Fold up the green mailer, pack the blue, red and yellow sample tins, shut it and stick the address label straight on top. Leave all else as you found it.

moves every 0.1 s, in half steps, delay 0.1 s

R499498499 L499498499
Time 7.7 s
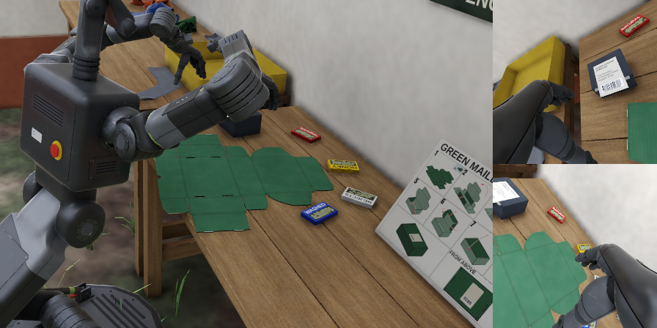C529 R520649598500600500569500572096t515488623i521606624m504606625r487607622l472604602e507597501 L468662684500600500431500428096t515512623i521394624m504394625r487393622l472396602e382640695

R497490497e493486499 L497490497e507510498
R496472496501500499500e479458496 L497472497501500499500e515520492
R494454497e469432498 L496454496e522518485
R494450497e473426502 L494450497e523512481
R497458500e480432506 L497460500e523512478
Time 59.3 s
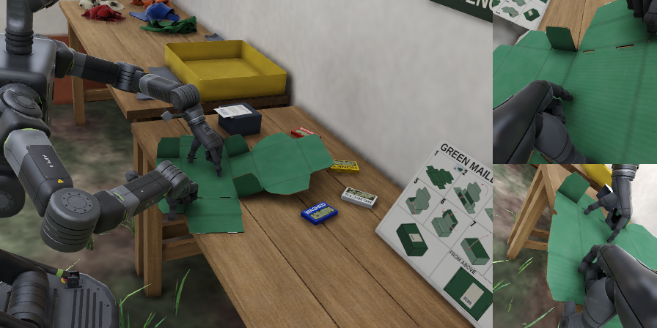C529 R473712562502599515515484598030t515515607i516577608m506543574r490540566l479539559e433656465 L489708617501600499419502558073t514515621i515398624m506457574r490460566l478461560e415668689

R500500508
Rt501502499
R500498508
R499484510 Li500511502
R499468513t501503499
R498456517
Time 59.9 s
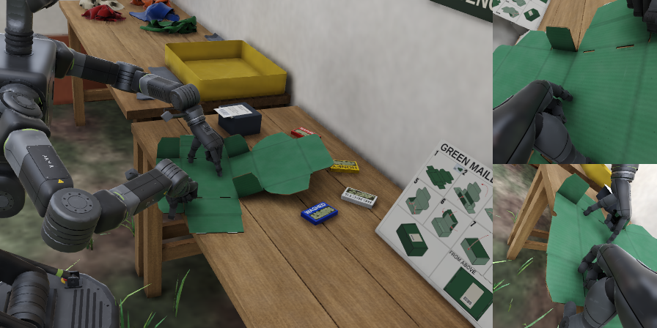C529 R473709562502599515515484598030t515515607i516577608m506543574r490540566l479539559e433655465 L489708617501600499419502558072t514515622i515398624m506457574r490460566l478461560e415668689

R497450524
R495450534t502504498
R495456534e520486514
R500478508
R505506474
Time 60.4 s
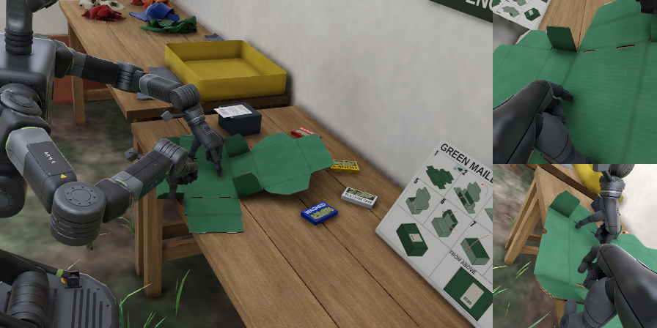C529 R472699567502599515515484598027t517519606i516577608m506543574r490540566l479539559e436652466 L489708617501600499419502558072t515514622i516398624m506457574r490460566l478461560e415668689

R509544459 Lt504494501
R506568467t500499500 Li499511503
R502564489t499498501 Lt504494501
R500538508t499497501
R498512528 Li499511502
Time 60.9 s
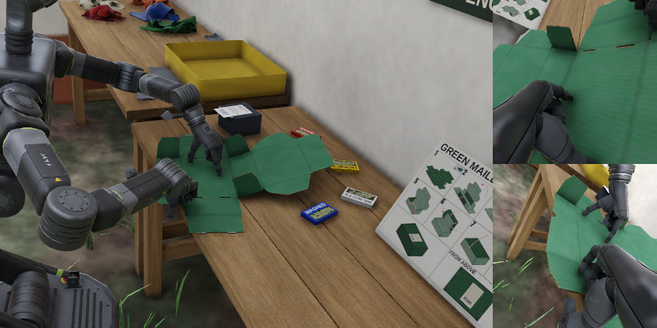C529 R473711561502599516515484598028t517518606i516577608m506543574r490540566l479539559e432655464 L489708617501600499419501558072t515514622i516398625m506457574r490460566l478461560e415668689

R496496543
R494466547
R493440546
R493438551
R491452560e539492534
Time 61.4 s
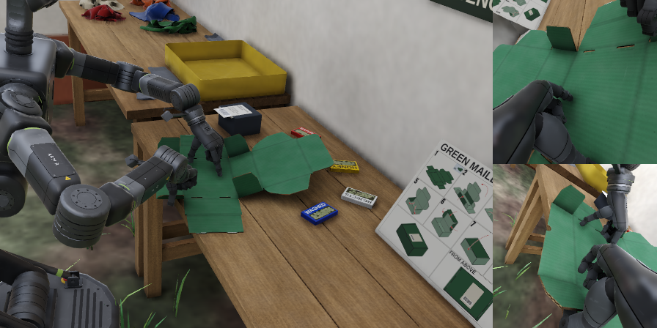C529 R471702572502599516515484598029t516516607i516577608m506543574r490540566l479539559e438655470 L489708617501600499419502558072t515514621i515398625m506457574r490460566l478461560e415668689

R491472568
R490490572
R490512572
R491528568
R492544555t500501500
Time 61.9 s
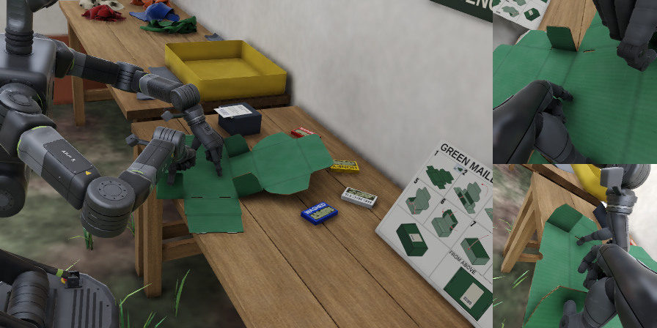C529 R468701589502599515515484598029t516516607i516577608m506543574r490540566l479539559e448659482 L489708617501600499419502558072t515514621i515398625m506457574r490460566l478461560e415668689

R494552544
R497538524
R499516510
hold
hold
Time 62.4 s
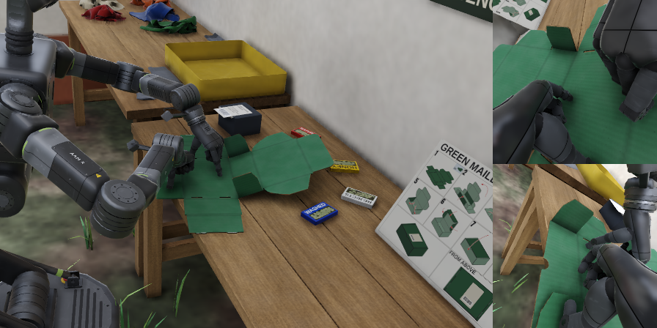C529 R467708595502599515515484598028t516517607i516577608m506543574r490540566l479539559e450663487 L489708617501600499419501558072t515514621i515398625m506457574r490460566l478461560e415668689

hold
R503460494
R504420484t500499500
R505398474499498499500e505444477
R500416465497494500500e499446472
R495448441493486502500
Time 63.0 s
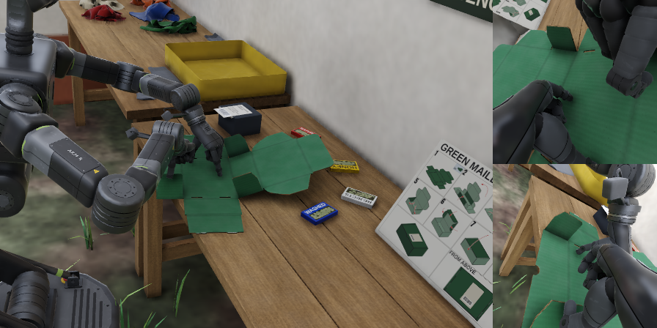C529 R468694591502599515514485598029t516516607i516577608m506543574r490540566l479539559e451654483 L489708617501600499419501558072t515514621i515398625m506457574r490460566l478461560e415668689

R490484420490480502500t500502500i500497500
R487512417489478500500
R488528434490482502500t501506499i501494498m500500497r500500498l500500498
R493546463493488502500t501502500i500499500m500500499r499500500l501500500
R498556487m500500501r500500501l500500501
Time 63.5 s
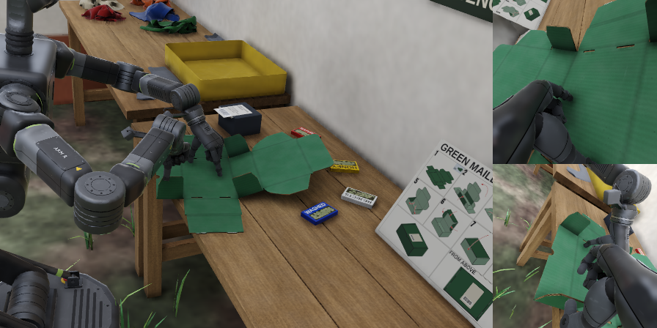C529 R465693573500600508499492600023t516520606i517573607m506544573r490540565l478539558e443652472 L489708617501600499419501558072t515514621i515398625m506457574r490460566l478461560e415668689

R500542500t500499500m500500502
Rm500500501
R503502503
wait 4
R502500504
hold
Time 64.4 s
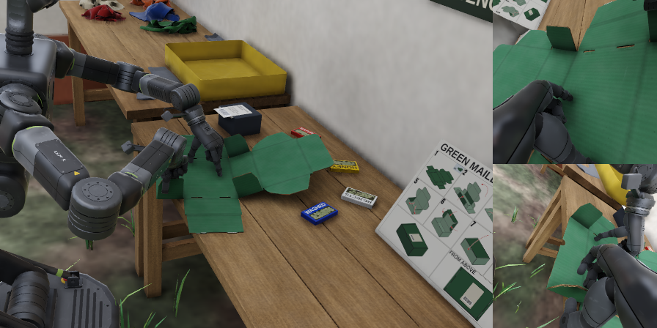C529 R464700573500600507498493600024t516520606i516574608m506543574r490540566l478539560e442654473 L489708617501600499419501558072t515514621i515398625m506457574r490460566l478461560e415668689

hold
hold
Rt501504500i501495500
hold
Ri501495500
Rt500503500i500495500
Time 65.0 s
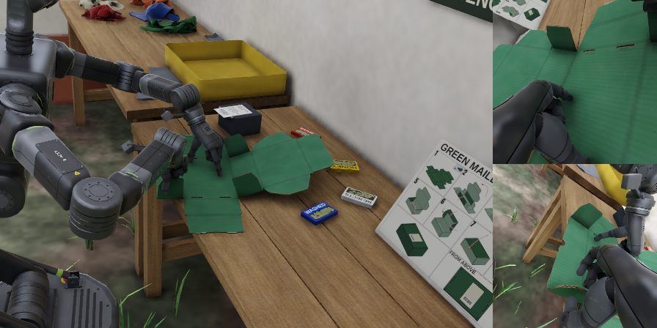C529 R465700573500600507498493600019t517523606i517570608m506543574r490540566l478539560e442654473 L489708617501600499419501558072t515514621i515398625m506457574r490460566l478461560e415668689

Ri500495500
Rt500502500i500495500
Rt501503500i501495500
Rt501503500i501495500
Rt500504500i500495500
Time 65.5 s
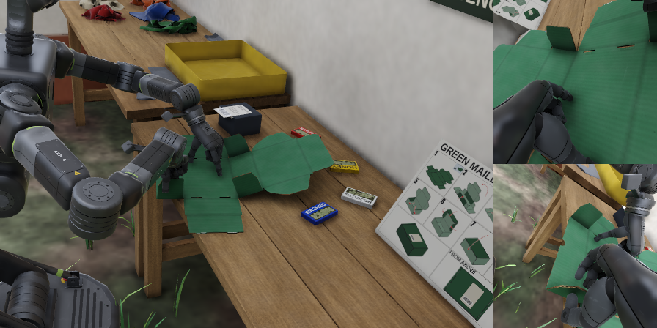C529 R465700573500600507498493600012t517527606i518563608m506543574r490540566l478539560e442654473 L489708617501600499419501558072t515514621i515398625m506457574r490460566l478461560e415668689

Rt500504500i500495500
Rt500504500i501495500
Rt500504500i501495500
Rt500504500i501495500
Rt500499500i500495500
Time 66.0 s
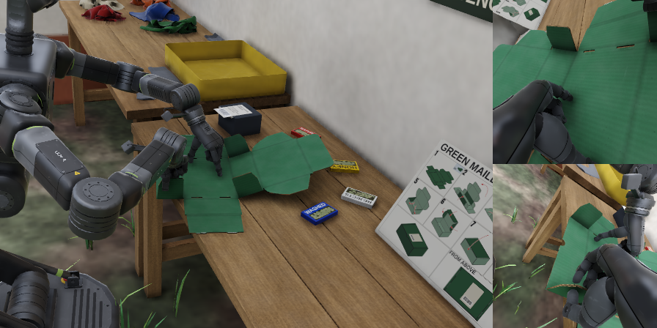C529 R465700573500600507498493600002t517532607i519555608m506543574r490540566l478539560e442654473 L489708617501600499419501558072t515514621i515398625m506457574r490460566l478461560e415668689

Rt500501499i500499499r500500499l501500499
Rt501505497i501497497m500500497r500500498l501500498
Rt501510495i501494495r500500497l501500497
Rt501511495i501492495m500500497r500500497
Rt501510495m500500497r500500497l500500497
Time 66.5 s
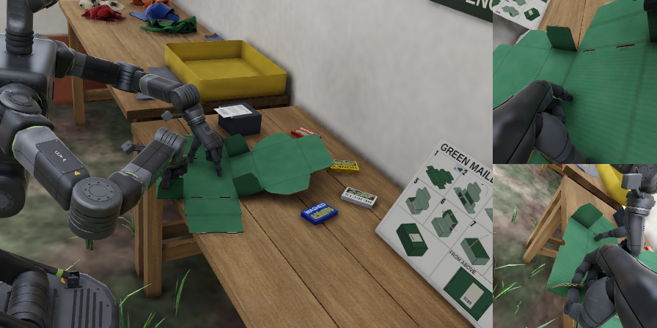C529 R465700573500600507498493600000t518534606i520549605m506545573r490540564l479539558e442654473 L489708617501600499419501558072t515514621i515398625m506457574r490460566l478461560e415668689

Rt501512494i501493497r500500497
Rm500500497r500500497l500500498
Rm500500497r500500497l501501498
Rm500500497r500500497l501501498
Rm500500497l500501498
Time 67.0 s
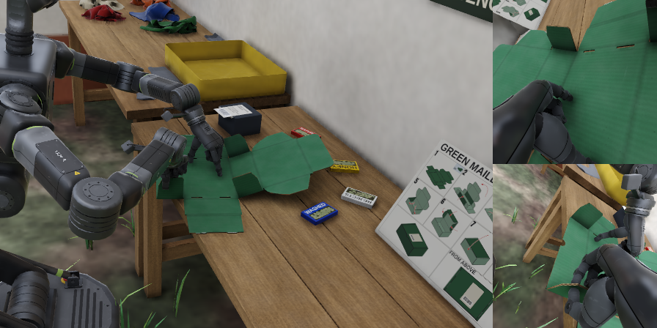C529 R464700573500600507498493600000t517535606i520549606m506546571r491540560l479540554e442654473 L489708617501600499419501558072t515514621i515398625m506457574r490460566l478461560e415668689

Rm500500497r499501498l500500498
R506498503
R517490505500502500500m500500497l500501499
R531482507i501493495r500501499l500501499
R540480507
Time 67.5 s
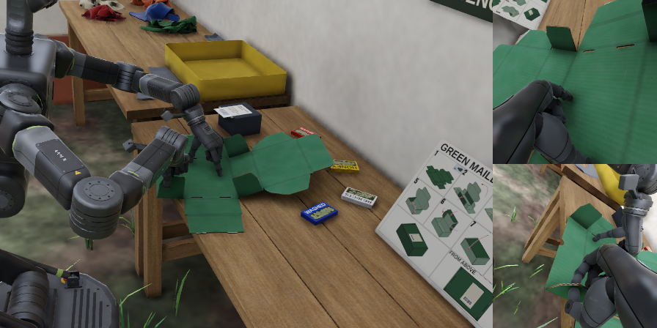C529 R467698574500600507498493600000t517535606i520549606m506547567r490541557l478541552e444654474 L489708617501600499419501558072t515514622i515398624m506457574r490460566l478461560e415668689

R543480507500502500500t503513494i502490494m500499498r500501499l500501499
R544484508
R544486508
R546492510i503489492m500499498r500502499
R547498508e518496522 Lt502495501i503511503
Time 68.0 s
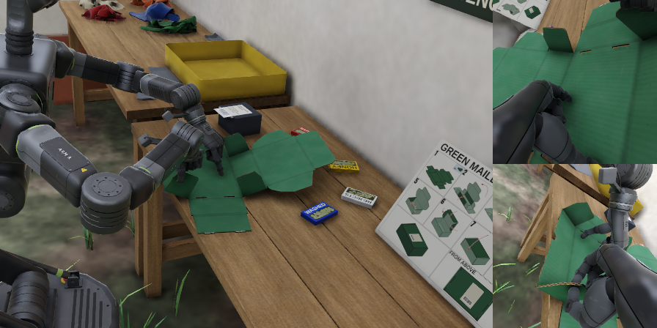C529 R476695575500600507499493600000t517535606i519550608m506546564r490542556l478542551e447653478 L489708618501600500418501557070t516512622i512398624m506457574r490460566l478461560e416668688

R547506508e516498521 Li504511503
R547512508
R544520508 Li504511503
R541526509 Li504511503
R537530507 Li505511503
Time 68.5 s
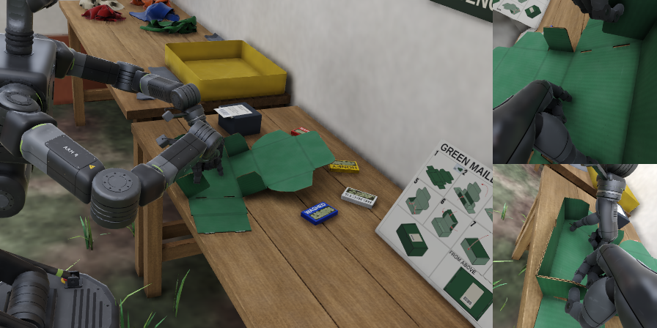C529 R487696577500600508499492600000t517535606i519550607m506545563r490543555l478542551e451654483 L489708618501600500418501557070t517512622i514398624m506457574r490460566l478461560e416668688

R533532506
R520526502
L492528500i504511503
R499510501 Li504511503
Lt500495501
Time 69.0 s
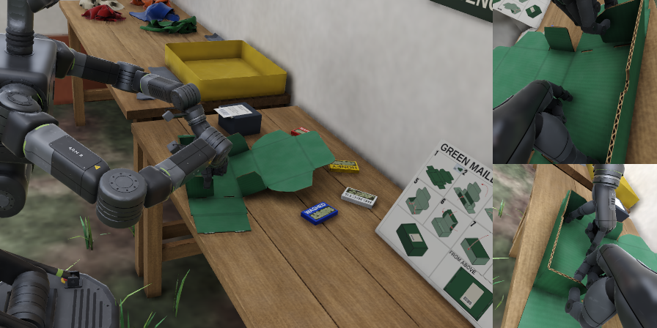C529 R492699577500600508499492600000t517535606i519550607m506545563r490543555l478542551e452656486 L489708618501600500417501556070t517512622i515398625m506457574r490460566l478461560e416668689

R497508500499500501500t503512495i503489491
R497508500
hold
hold
Lt499495501
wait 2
R500504500t502507498i502493495
R503498500500502500500t500501499i500499499
R503496500t500499500i500501500
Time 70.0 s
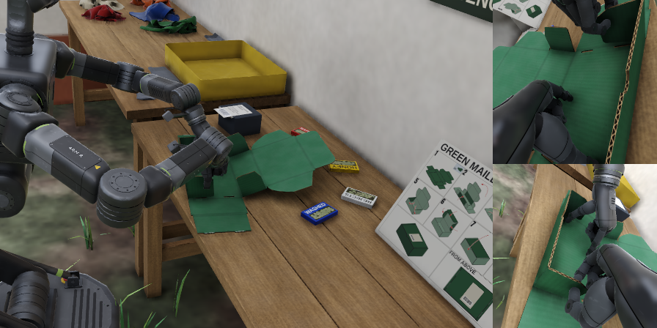C529 R492699577499600507499493600000t517535606i519550607m506545563r490543555l478542551e452656486 L489708618501600499417501556070t517512622i515398625m506457574r490460566l478461560e416668689

R501494501t500498500 Lt498495501
R501492501t500497501i500502501 Li504511503
R501486501t500497501i500503501
R500468497500496500500t500493501i499511500m500499503r500498502l500499502
R501450493500494500500t499489500i497516500m500499506r500499504l500499503 Lt498494501
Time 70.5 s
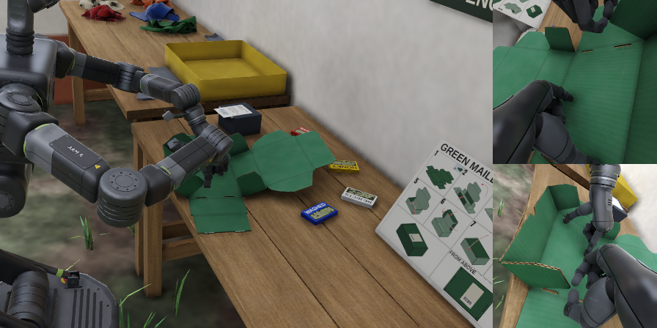C529 R492695577500600508498492600007t517529607i519557607m506545565r490542557l478541552e453654486 L490708618501600499417501556070t517513622i515399625m506457574r490460566l478461560e415668689

R501438490500492500500t498486501i497519500r500498507l501498506 Li504510502
R504442484500494500500t498487504i497517500m500500506l500499504e504470496
R523468458504504501500t499492502i499511500m500500505r500499503 Lt497494501
R544498426508516500500t500497499m500499505r500500502l500500502
R554520408510522501500t501501497r500500502
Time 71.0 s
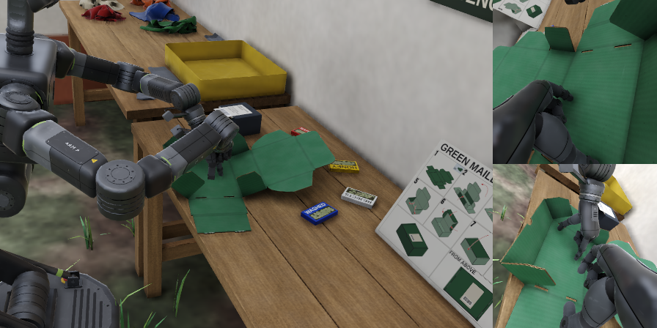C529 R497686569500599510500490599031t515515609i516577608m506544573r490541563l478540557e450650482 L489708618501600499417501556070t517512622i516398625m506457574r490460566l478461560e416668688

R551530408510520501500
R540544414507514501500r500500502l500500501
R530560418504508498500e471512470 Lt497494501
R522572424501504499500e474516478
R518574429r500499501l501500501e480520486
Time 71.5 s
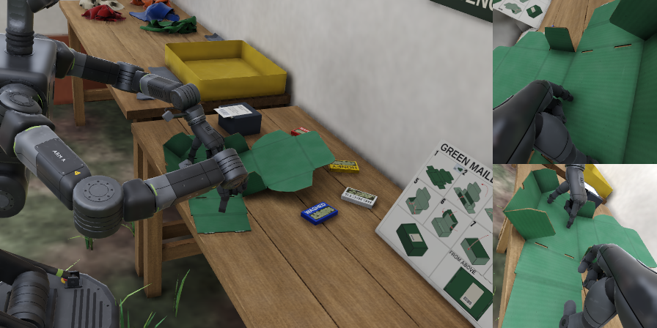C529 R506699547502599516511484598029t516516607i516578608m506543574r490541565l478540558e442654473 L489708618501600499417501556070t517512622i516398625m506457574r490460566l478461560e415668689

R508568456 Lt496494501i503510503
R504556484l501499501
R500540506
R499526510 Li503510502
R498512514
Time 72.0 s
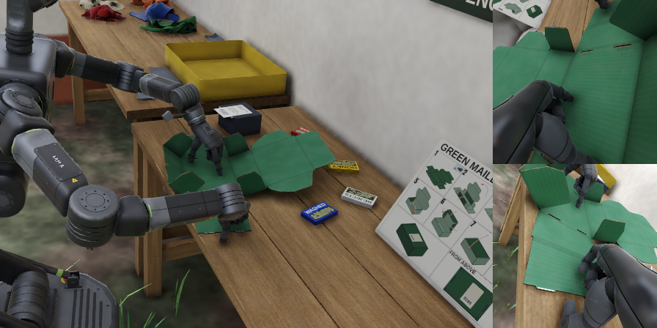C529 R508711541502599516511484598029t516516607i516578608m506543574r490540566l479539559e441659473 L489708618501600499417501556070t516512622i516399625m506457574r490460566l478461560e415668689

R494508521 Li503509502
R494508527 Lt496494501
R494508524
R496508516
Li502510503
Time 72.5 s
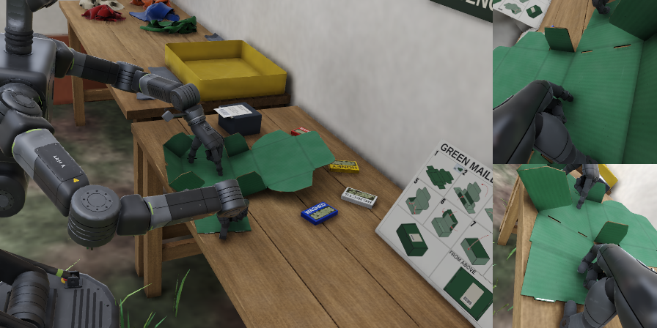C529 R507711545502599515511485598030t515516607i516578608m506543574r490540566l479539559e441659474 L489708618501600499417501556070t515512622i515399625m506457574r490460566l478461560e415668688

hold
Rt502501500 Li503510502
Li503509502
R496498513 Li503508502
R496482516 Lt497495500i503508502
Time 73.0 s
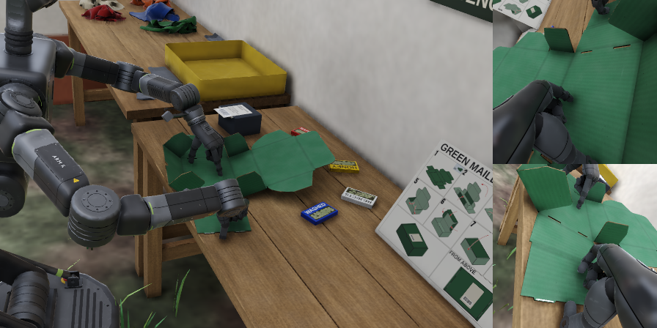C529 R507711545502599515511485598030t515515607i516578608m506543574r490540566l479539559e441659474 L489708617501600499417501556070t515512622i515399625m506457574r490460566l478461560e415668688

R495460523
R494442530t503503498
R491438541e511476502
R488444554t503505497
R491468536t503506497 Lt497494501
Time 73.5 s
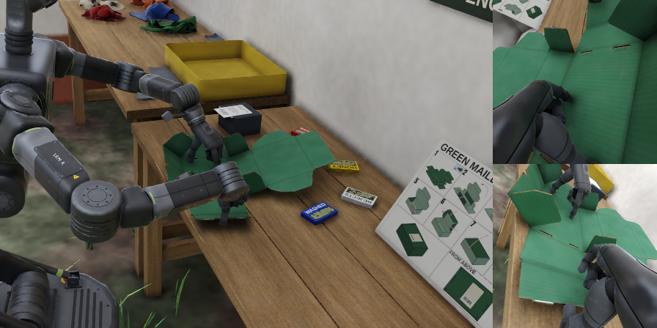C529 R506697551502599515511484598030t516515607i516578608m506543574r490540566l479539559e443654474 L489708617501600499417501556070t515513622i515399625m506457574r490460566l478461560e415668689

R500504492 Li503509502
R507546457t502504498
R508574456
R506572476t499498501
R500550497t498496502
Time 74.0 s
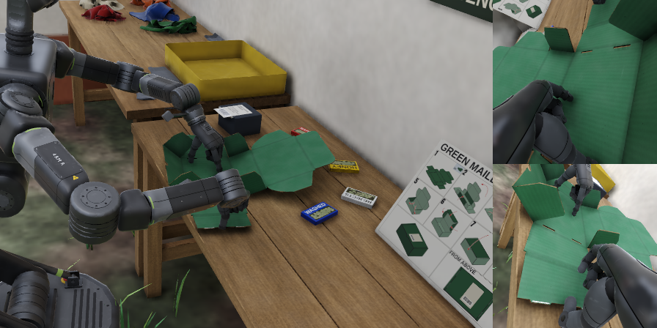C529 R507710544501599516511484598026t518519606i516578608m506543574r490540566l479539559e441658474 L489708618501600499417501556070t515512622i516399625m506457574r490460566l478461560e415668689

R496522519
R493506537
R490488546t499499500e513492509
R491462541t499500500
R497432533
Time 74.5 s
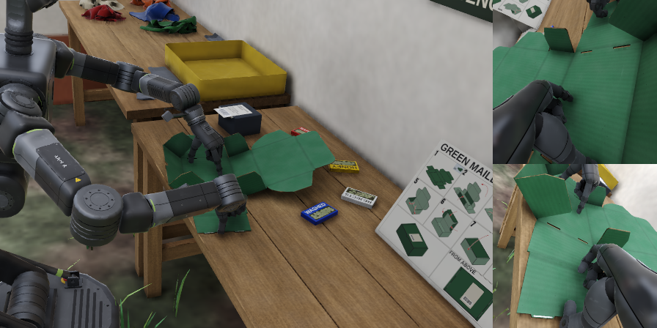C529 R505708551502599516511484598029t516516607i516578608m506543574r490540566l479539559e443658475 L489708618501600499417501556070t515512622i515399625m506457574r490460566l478461560e415668689

R494416533t501500500
R490416546t501500500
R489420558
R488432568
R485440574e529476530
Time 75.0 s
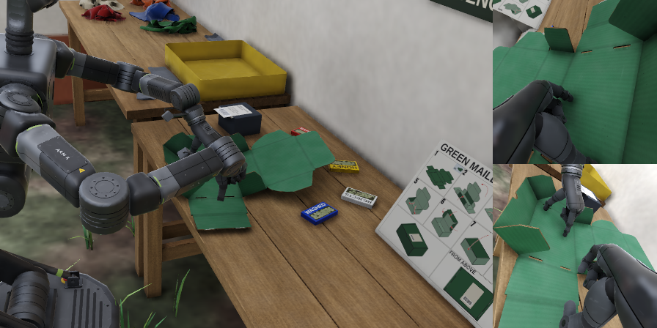C529 R503688562502599516511484598029t516516607i516578608m506543574r490540566l479539559e448652478 L489708618501600499417501556070t515512622i516399625m506457574r490460566l478461560e415668689

R484452576e531478534 Lt496494501i503510502
R484462578e530482539
R484476581
R484486584
R485494571
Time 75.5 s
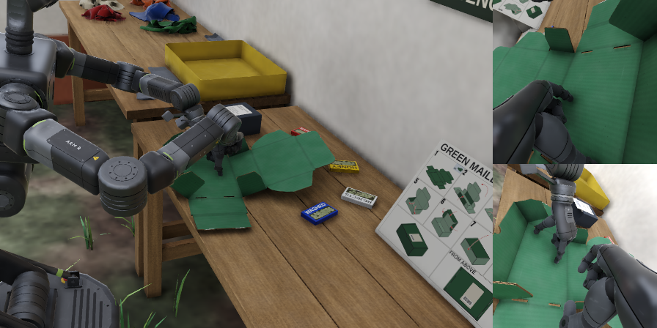C529 R499680582501599516511484598029t516516607i516578608m506543574r490540566l479539559e455648488 L489708618501600499417501556070t515513622i516399625m506457574r490460566l478461560e415668689

R493498540
Li502510503
hold
hold
hold
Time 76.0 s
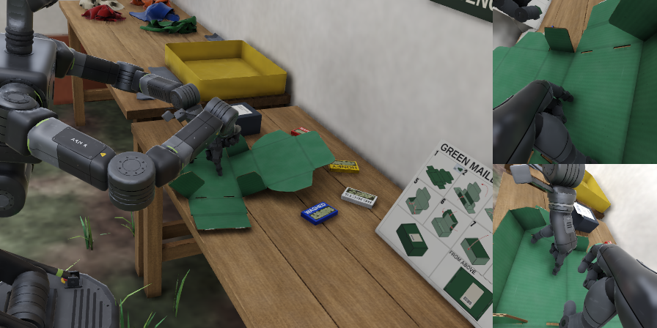C529 R498679587502599516511484598029t516516607i516578608m506543574r490540566l479539559e457648491 L489708618501600499417501556070t515512622i515399625m506457574r490460566l478461560e415668689

hold
Li502509502
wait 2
Li502509502
R501498499
R506500470
R515502432
R520504403e467496442
R522502395
R522502395 Li502510502
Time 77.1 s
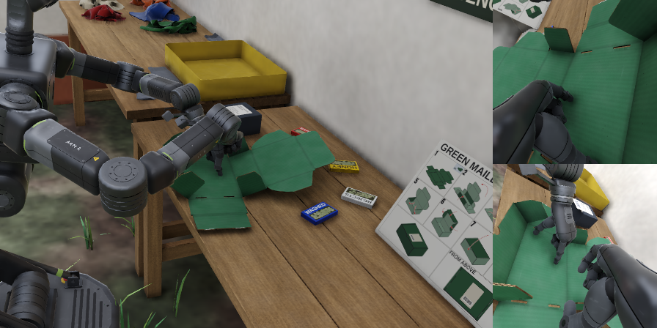C529 R501680573502599516511484598029t516516607i516578608m506543574r490540566l479539559e451648481 L489708617501600499417501556070t515512622i515399625m506457574r490460566l478461560e415668689

R522504397 Lt496494501
R520516409
R517530417
R514554436
R511576453e483518486
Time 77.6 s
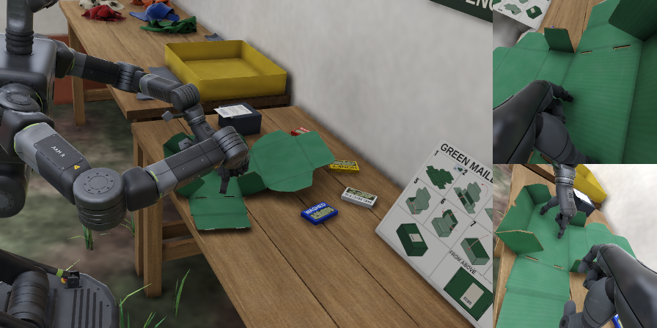C529 R506684549502599516511484598029t516516607i516578608m506543574r490540566l479539559e443650472 L489708617501600499417502556070t515513622i515399625m506457574r490460566l478461560e415668689

R507594469
R508598471 Lt496494500
R504588481
R503568494 Lt496494501
R502546504
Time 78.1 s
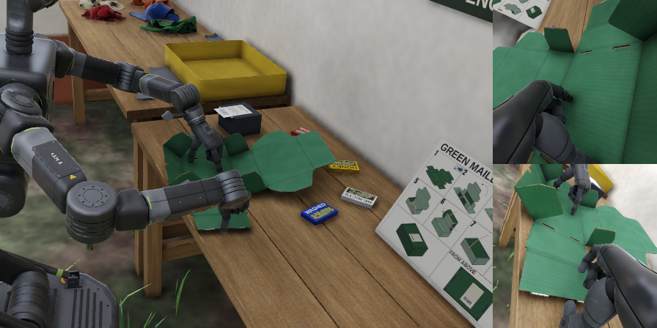C529 R507706541501599516511484598029t516516607i516578608m506543574r490540566l479539559e441657472 L489708617501600499417501556070t515512622i515399625m506457574r490460566l478461560e415668689

R499530507
R498516511 Li503509502
R496508519
R495508526 Lt497494501
R495506526t501501500
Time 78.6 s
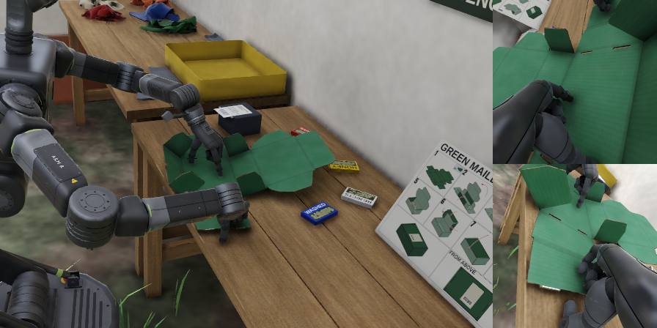C529 R507711543502599516511484598029t515516607i516578608m506543574r490540566l479539559e441659474 L489708617501600499417501556070t515512622i515399625m506457574r490460566l478461560e415668688

R495506520
hold
Rt501500500
R499506504
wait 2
R497506509
R498506511t501499500
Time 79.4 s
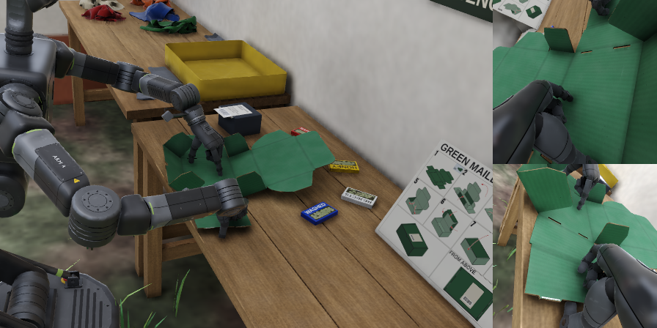C529 R506711546502599515511484598028t516517607i516578608m506543574r490540566l479539559e442659474 L489708617501600499417501556069t515512622i515399625m506457574r490460566l478461560e415668689

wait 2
R497506506
Lt498495501
Rt502500500
R497506506
R496506510
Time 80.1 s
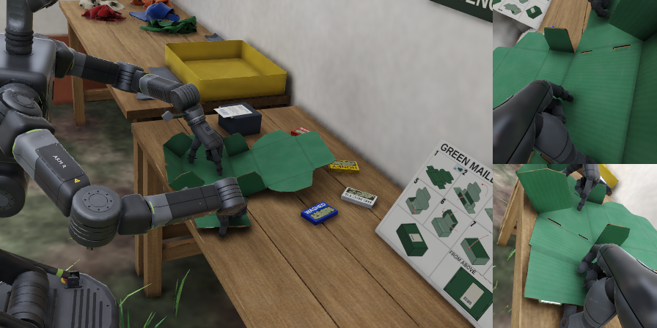C529 R506711547502599515511484598029t516516607i516578608m506543574r490540566l479539559e442659474 L489708617501600499417501556070t515512622i515399625m506457574r490460566l478461560e415668689

R498506511 Lt498495500
R497506509e504496501
hold
Lt498494501
Li503510503
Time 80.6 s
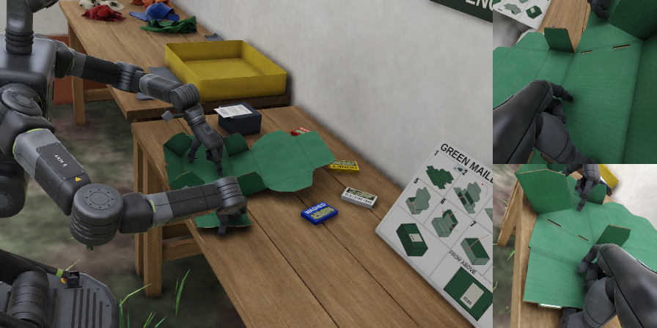C529 R506711548502599515511484598029t517517607i516578608m506543574r490540566l479539559e442659474 L489708617501600499417501556070t515512622i515399625m506457574r490460566l478461560e415668689

hold
R497506509
R498506511
R496506510t500499500
Li503509502
hold
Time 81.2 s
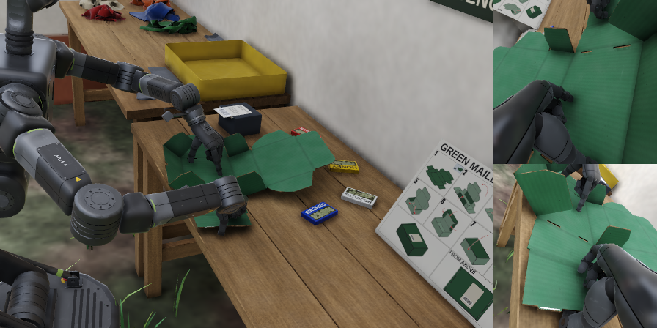C529 R506711549502599515511484598029t516516607i516578608m506543574r490540566l479539559e442659475 L489708618501600499417501556069t515512622i516399625m506457574r490460566l478461560e415668689

hold
R497506509
R498506511
hold
Li502510502
hold
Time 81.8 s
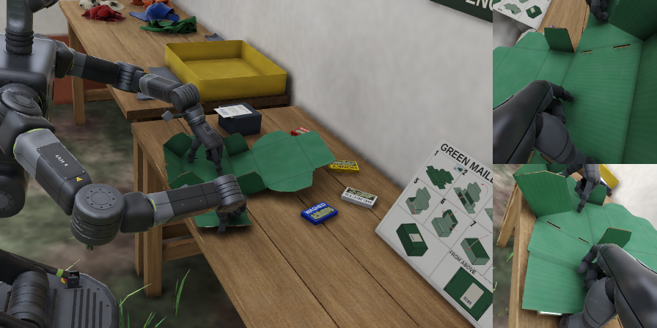C529 R506711550502599515511484598029t516516607i516578608m506543574r490540566l479539559e443659475 L489708618501600499417501556070t515512622i515399625m506457574r490460566l478461560e415668689

Rt500501500
hold
R497496509
R495478514
R496458521
R495444528
R494442536
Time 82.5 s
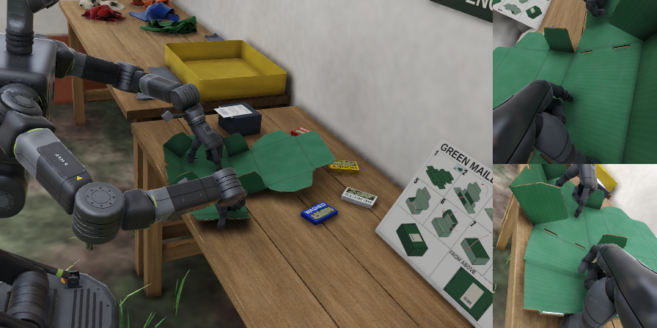C529 R505705553502599516511484598029t516516607i516578608m506543574r490540566l479539559e444657475 L489708617501600499417501556070t515512622i515399625m506457574r490460566l478461560e415668689

R492444544t501501499
R495466523
R505496477
R511536447
R511566450e486516489
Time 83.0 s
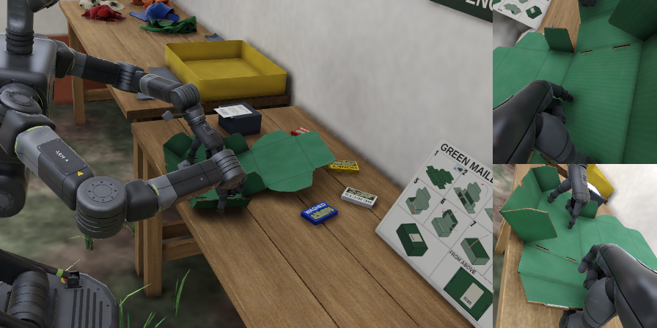C529 R505700552502599516511484598028t517517606i516578608m506543574r490540566l479539559e443656475 L489708618501600499418501557070t515512622i516399625m506457574r490460566l478461560e415668689

R505572474
R503552497t500499500
R498524520
R493506537
R493482531
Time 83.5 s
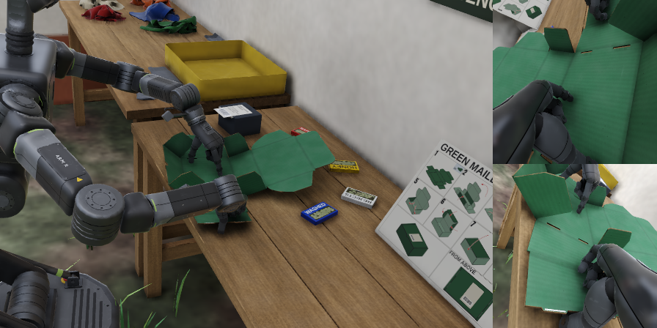C529 R505711551502599516511484598029t516516607i516578608m506543574r490540566l479539559e443659475 L489708617501600499418501557070t515512622i515399625m506457574r490460566l478461560e415668689

R498456511
R499432504
R498418517
R493416540t499500500e517466508
R489420558e525466518
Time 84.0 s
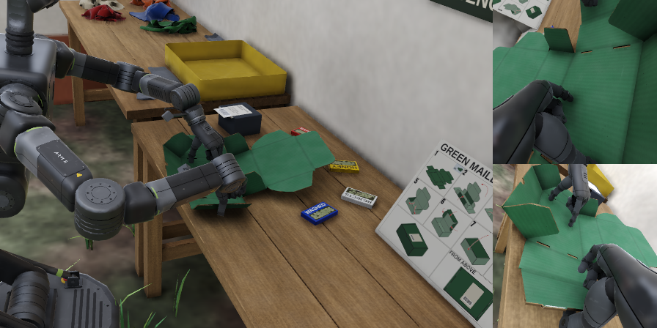C529 R504695556502599516511484598029t516516607i516578608m506543574r490540566l479539559e445654476 L489708617501600499417501556070t515512622i515399625m506457574r490460566l478461560e415668689

R488428568
R485440574
R484452578
R483464580
R483474583
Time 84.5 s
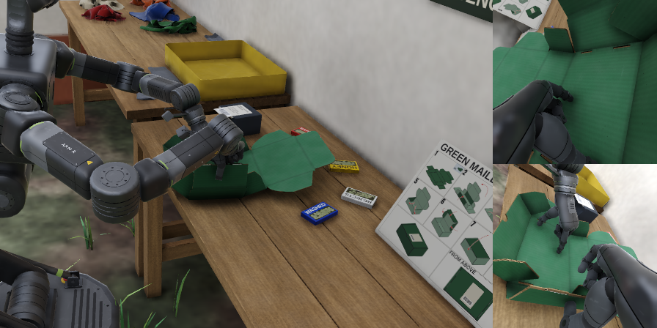C529 R500681574502599516511484598030t515516607i516578608m506543574r490540566l479539560e452649484 L489708617501600499418501557070t515512622i515399625m506457574r490460566l478461560e415668689

R483486585e531490549
R487496570t501502499
R493502540
Rt502503499
Rr500500498
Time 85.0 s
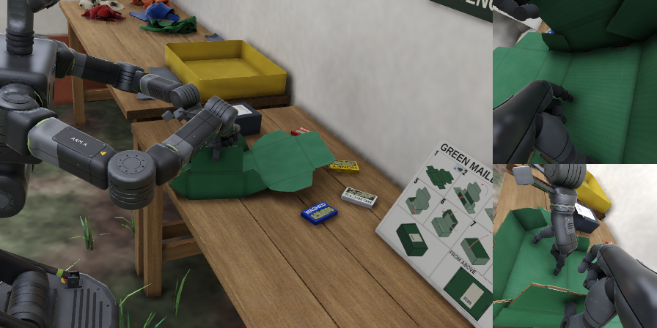C529 R497679587502599515510485598030t515515607i516578608m506543574r490540567l479539560e457647491 L489708617501600499418501557070t515512622i516399625m506457574r490460566l478461560e416668689

hold
R501498501t503503499 Lt497494501
R503474497500504500500r499499498
R507442493500510500500
R507426493500516500500t502503498
